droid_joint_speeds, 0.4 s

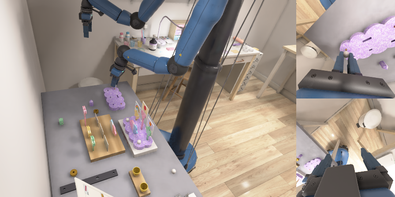R joints 19 24 90 0 -114 -11, 539 -374 249, 0 0 -100, -14 -99 0, 94. L joints -46 4 82 -4 -74 17, 383 -83 59, 18 -10 -98, 50 87 0, 17. Torso joints 831. Base. Camera 464 910 742, -23 -76 -61, -97 18 14

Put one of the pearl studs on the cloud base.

[0.00, 0.00, 0.00, 0.00, 0.00, 0.00, 0.00, 0.00, 0.02, -0.16, 0.00, 0.14, 0.01, 1.00, 0.000, 0.000, 0.000, 0.000]
